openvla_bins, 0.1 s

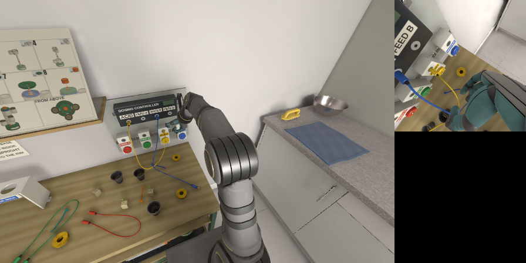R -132 -9 697, -88 35 33, 46 41 79, 16, tips 14 20 90, 14 59 91, 5 37 63. Base. Head -20 40. Camera 744, 0 -77 -64

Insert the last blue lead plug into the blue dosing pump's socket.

131 134 129 133 114 113 49 128 128 128 128 128 128 128 128 128 128 128 128 128 128
